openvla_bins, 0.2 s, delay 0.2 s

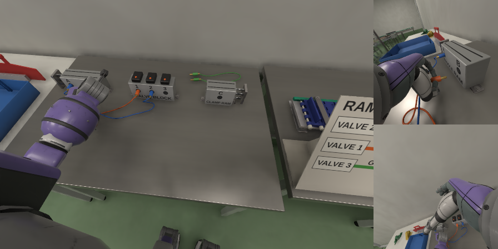R -11 -221 133, -93 -11 34, 29 -80 53, 96, tips 15 -12 123, 21 106 124, 4 106 125, -13 107 122. L -413 -102 693, -12 19 97, 98 19 9, 2, tips 16 -35 106, 20 -59 108, 7 -45 62, -10 -43 56. Base. Head 16 57. Camera 564, 0 -55 -84

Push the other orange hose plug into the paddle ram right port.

128 128 128 128 128 128 255 128 128 128 128 128 128 128 128 128 128 128 128 128 127 129 128 128 128 0 128 128 128 128 127 128 128 128 128 128 128 128 128 128 128 128 128
